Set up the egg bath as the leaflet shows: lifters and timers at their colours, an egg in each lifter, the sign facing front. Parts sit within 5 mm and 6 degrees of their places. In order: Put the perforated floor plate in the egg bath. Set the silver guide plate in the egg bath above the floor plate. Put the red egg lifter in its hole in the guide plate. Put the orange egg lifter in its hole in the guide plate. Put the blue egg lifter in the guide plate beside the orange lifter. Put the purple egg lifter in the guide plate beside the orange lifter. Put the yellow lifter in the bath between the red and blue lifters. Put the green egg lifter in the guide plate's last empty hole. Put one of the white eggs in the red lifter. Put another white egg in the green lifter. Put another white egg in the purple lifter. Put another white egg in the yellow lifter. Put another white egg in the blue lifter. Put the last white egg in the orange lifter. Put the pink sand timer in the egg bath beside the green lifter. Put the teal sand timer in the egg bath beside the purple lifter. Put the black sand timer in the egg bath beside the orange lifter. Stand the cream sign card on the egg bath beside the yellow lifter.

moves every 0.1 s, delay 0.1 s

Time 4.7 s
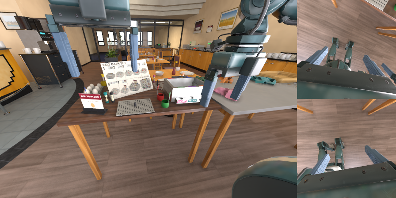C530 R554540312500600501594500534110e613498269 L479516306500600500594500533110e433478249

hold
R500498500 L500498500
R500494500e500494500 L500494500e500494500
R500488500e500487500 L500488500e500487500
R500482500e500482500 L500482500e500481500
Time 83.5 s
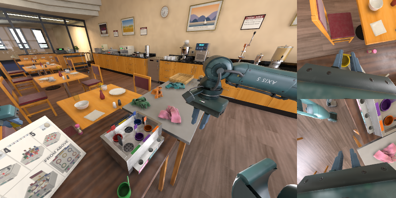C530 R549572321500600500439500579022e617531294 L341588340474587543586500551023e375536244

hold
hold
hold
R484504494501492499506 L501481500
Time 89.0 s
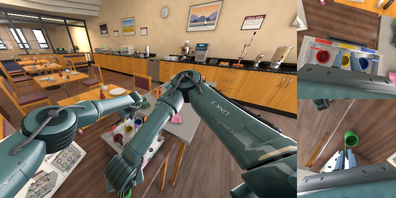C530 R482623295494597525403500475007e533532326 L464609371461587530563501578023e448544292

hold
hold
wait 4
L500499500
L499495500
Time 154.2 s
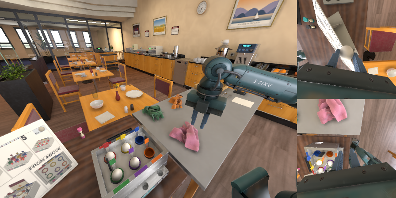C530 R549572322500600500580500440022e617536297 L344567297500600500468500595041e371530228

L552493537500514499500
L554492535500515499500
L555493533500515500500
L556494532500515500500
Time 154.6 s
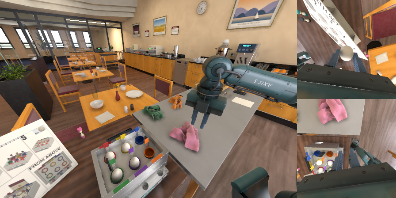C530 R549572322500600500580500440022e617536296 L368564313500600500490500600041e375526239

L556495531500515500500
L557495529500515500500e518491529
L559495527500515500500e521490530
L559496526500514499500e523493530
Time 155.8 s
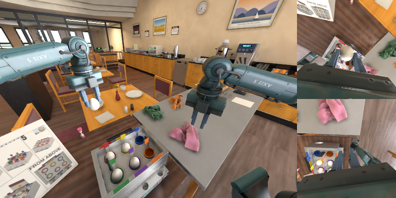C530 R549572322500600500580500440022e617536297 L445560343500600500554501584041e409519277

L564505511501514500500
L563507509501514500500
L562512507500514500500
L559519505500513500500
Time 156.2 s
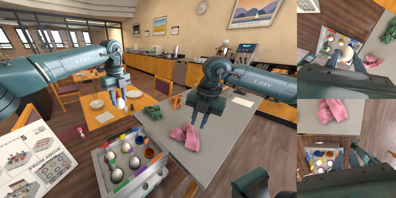C530 R549572322500600500580500440022e617536297 L472563348500600500570500571041e429521286

L550532501501511500500
L536546497501509500500
L517556494500505500500
L504562492500502499500
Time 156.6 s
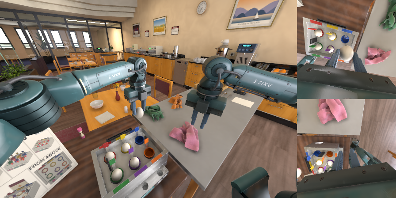C530 R549572322500600500580500440022e617536297 L491579348499600500580501560041e444528290

L496562492e482526503
L494562493e486527502
L496553496e494526502
L499543498e501521502
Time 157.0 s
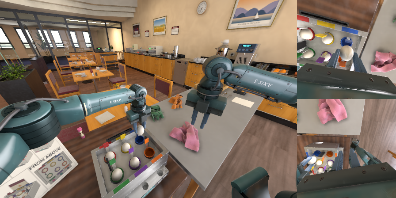C530 R549572322499600500580500440022e617536297 L490605345500600500581500559041e439540291

L500523500
L500507500
hold
hold
L498502502
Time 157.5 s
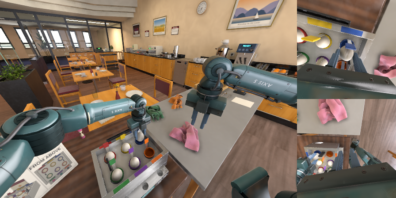C530 R549572322500600500580500440022e617536297 L490614344500600500581500559041e439545291

L497505504
L497509503
L498511502
L500511501
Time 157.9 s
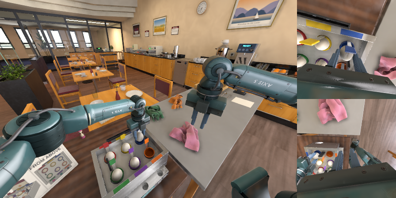C530 R549572322500600500580500440022e617536297 L489616345500600500581500559041e439547291

L500511501
L500509500
L500507500
L500504500
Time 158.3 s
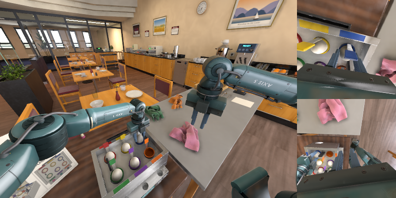C530 R549572322500600500580500440022e617536297 L489621346500600500581500559041e440549291

L500503500500500500515
hold
hold
hold
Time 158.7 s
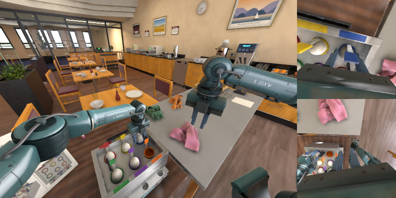C530 R549572322500600500580500440022e617536297 L489622346500600500581500559053e440550291

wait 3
L500499500
L500495500
L500478500
L499460499
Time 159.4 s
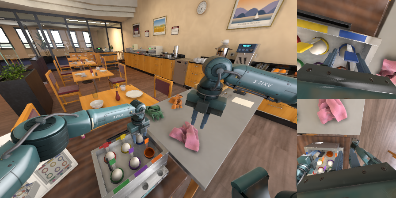C530 R549572322500600500580500440022e617536297 L489621346500600500581500559056e440550291

L496447496
L491443490500499501500
L478450477500496501500
L465462465501493501500
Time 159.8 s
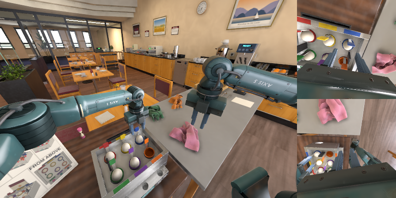C530 R549572322499600500580500440022e617536296 L487601344500600500580500560056e435538291

L456472458501492501500
L453477456501492501500
L452480456500492501500
L451483457500491501500e450486462
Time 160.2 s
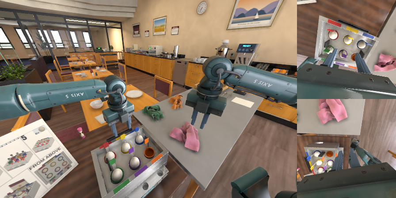C530 R549572322499600500580500440022e617536296 L470587327498600503574499568056e411527281

L449485457500491501500e453488457
L449487457500491501500
L447489457500491502500
L446490458500491502500
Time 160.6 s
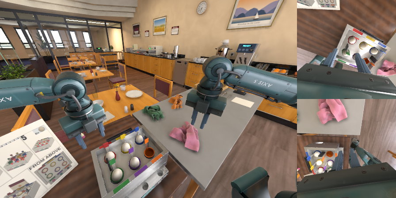C530 R549572322499600500580500440022e617536297 L449580309497600504564499577056e390523262

L446491459500491502500
L446492460500491502500e472508439
L445493461500491502500e477512436
L443494461499491502500e482518435
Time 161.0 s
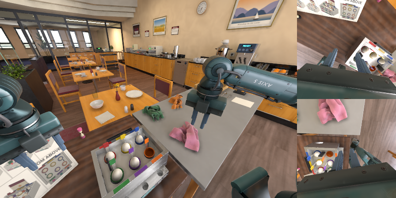C530 R549572322499600500580500440022e617536296 L426575291494600505554499584056e375525237

L442496462499491502500e488523436
L442497463500491502500
L441498464500490502500
L441500465500490502500
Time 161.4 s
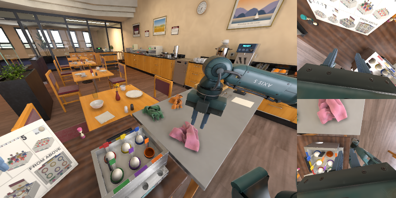C530 R549572322499600500580500440022e617536297 L402573275491599505542499591056e369535209

L440502466500491502500
L439503467499491502500
L438504467499491502500
L438506468500491502500
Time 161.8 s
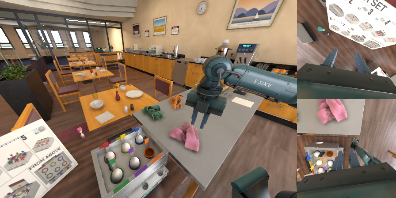C530 R549572322499600500580500440022e617536297 L377573261488599504529499596056e373546189

L437508469500491503500e510515480
L438511471499491503500e507512487
L438514472499491502500e505507491
L437516473500491502500e503503495
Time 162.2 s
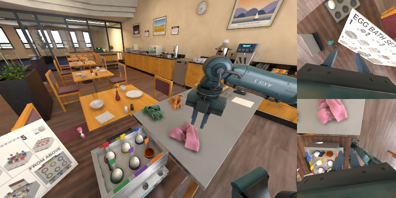C530 R549572322499600500580500440022e617536297 L351576248485599503516499599056e377552180

L438519474500491503500
L439523475499492503500
L440529477499492503500
L442533479499492502500
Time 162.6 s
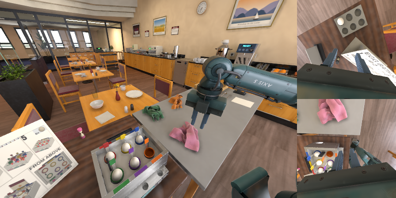C530 R549572322499600500580500440022e617536297 L325584237483598501504500600056e377552179

L446540480499493502500
L451546483500494503500
L459552486500495503500
L468557489499496502500
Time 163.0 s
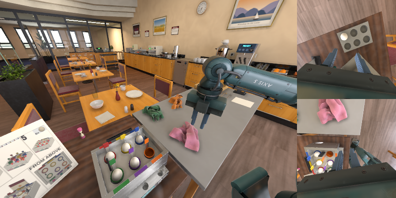C530 R549572322499600500580500440022e617536296 L302601229481598499493500600056e374548186

L478556492499497502500
L486549495
L493530497
hold
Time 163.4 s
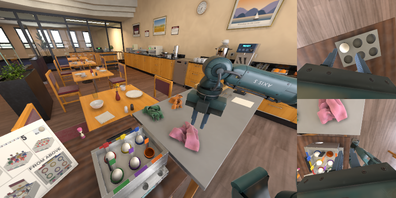C530 R549572322499600500580500440022e617536296 L293623226480598498488500599056e370548199

L499501499
hold
hold
hold
hold
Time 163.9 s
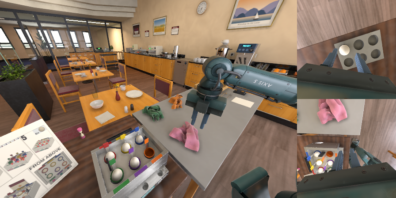C530 R549572322500600500580500440022e617536297 L292626225479598497489500599056e370548201

L501501500
hold
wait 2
L500509497500499500500
L501518496
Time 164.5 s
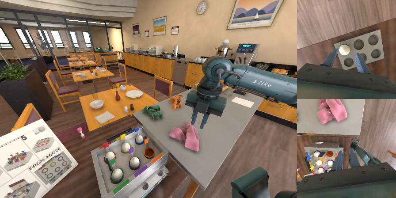C530 R549572322500600500580500440022e617536297 L292626226479598497489500599056e370548201

L501523497500499500500
L501523499
L500520499
L500515500500500500497
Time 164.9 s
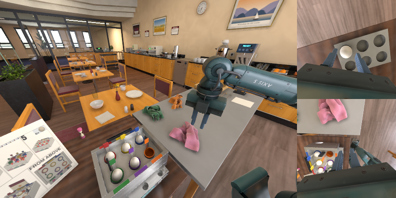C530 R549572322500600500580500440022e617536297 L293635224479598497487500599056e369551204

L500508500
hold
L500500500500500500497
hold
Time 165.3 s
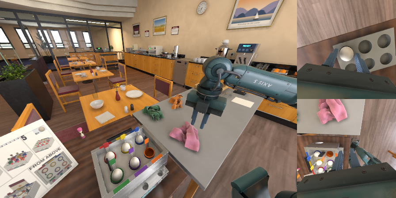C530 R549572322500600500580500440022e617536297 L293639224479598497487500599053e369553207

L500500500500500500497
hold
L500500500500500500497
hold
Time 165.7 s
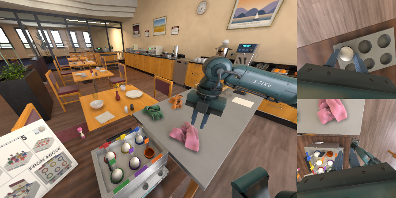C530 R549572322500600500580500440022e617536297 L293639224479598497487500599047e369553207

L500500500500500500497
hold
L500500500500500500497
hold
hold
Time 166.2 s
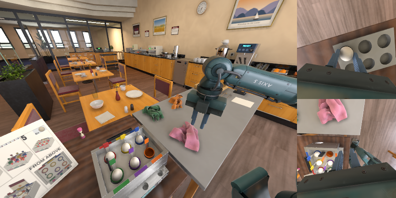C530 R549572322500600500580500440022e617536297 L293639224479598497487500599040e369553207

L500497500
L500483500
L502467500
L507452501500501500500
L514444503500502500500
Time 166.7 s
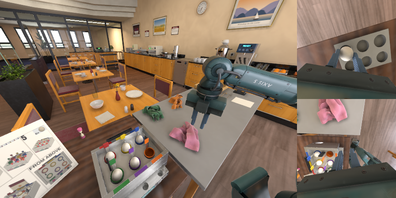C530 R549572322500600500580500440022e617536296 L293632224479598497487500599040e370550202

L524444505500503500500
L533447507500504500497
L540451508500505500500
L545455510500506499500
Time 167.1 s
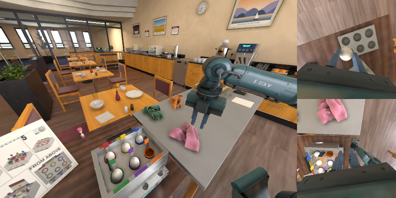C530 R549572322500600500580500440022e617536297 L302609227479598498492500600039e375549184

L550462512500507499500e512509479
L541474510500506499500e509506485
L520489505e503502495
hold
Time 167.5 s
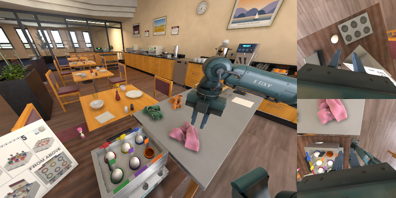C530 R549572322500600500580500440022e617536297 L321592231478598501500499600036e380552173

L500501501
hold
L500500500500500500500
L500500500
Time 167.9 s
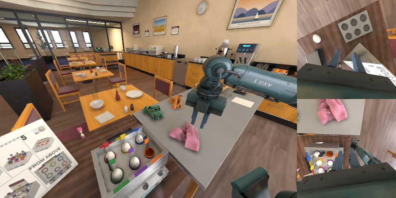C530 R549572322500600500580500440022e617536297 L322591231479598501501500600036e380551173

hold
hold
hold
hold
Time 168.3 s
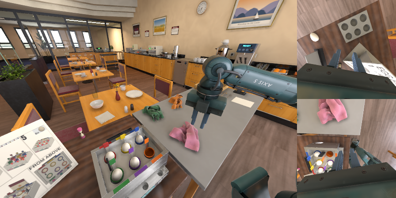C530 R549572322500600500580500440022e617536297 L322591231479598501501500600036e380551173

hold
hold
hold
hold
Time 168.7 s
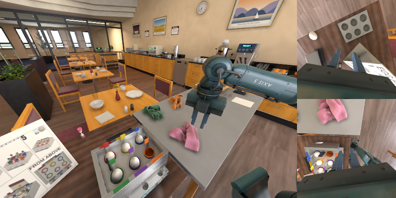C530 R549572322500600500580500440022e617536297 L322591231479598501501500600036e380551173

hold
hold
hold
hold
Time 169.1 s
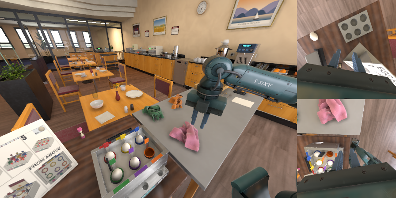C530 R549572322500600500580500440022e617536297 L322591231479598501501500600036e380551173

hold
hold
hold
B500501501
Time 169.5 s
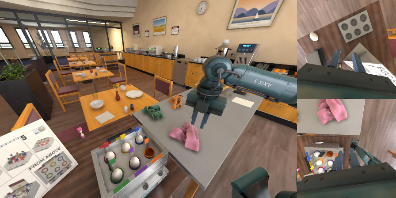C530 R549572322500600500580500440022e617536297 L322591231479598501501500600036e380551173

B499504502
B499508503
B498511504
B498514506
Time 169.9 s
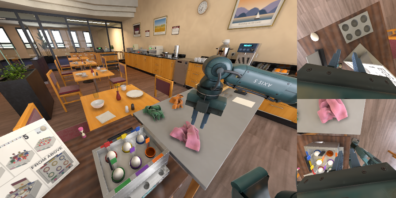C530 R549572322499600500580500440022e617536296 L322591231479598501501500600036e380551173

B497518508
B496521509
B496523510
B496525511
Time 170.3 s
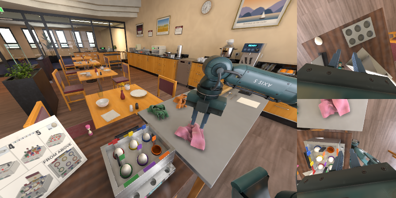C530 R549572322499600500580500440022e617536296 L322591231479598501501500600036e380551173

B495528512
B494531513
B494533514
B494534515
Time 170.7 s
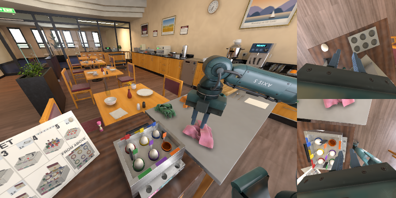C530 R549572322499600500580500440022e617536296 L322591231479598501501500600036e380551173

B494535516
B494537516
B493538516
B493539517
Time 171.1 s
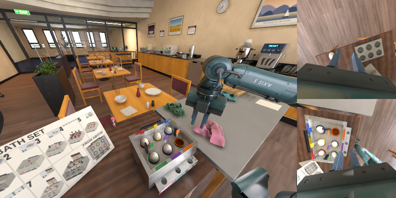C530 R549572322500600500580500440022e617536297 L322591231479598501501500600036e380551173

B493539518
B493539518
B493539517
B493539516
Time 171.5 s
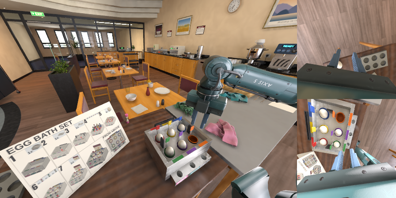C530 R549572322500600500580500440022e617536297 L322591231479598501501500600036e380551173

B493539516
B493538517
B493536516
B494534515
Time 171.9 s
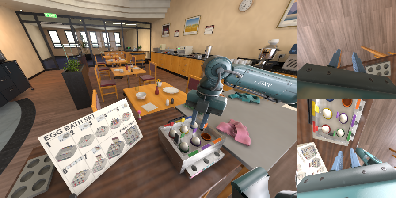C530 R549572322500600500580500440022e617536297 L322591231479598501501499600036e380551173

B494533514
B495531514
B495529513
B496526511
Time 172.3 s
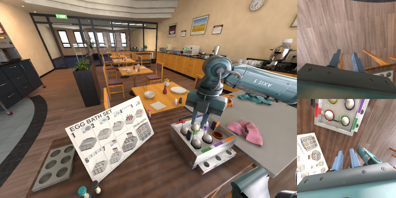C530 R549572322500600500580500440022e617536297 L322592231479598501501499600036e380551173

B496523510
B496520509
B497518508
B498515506
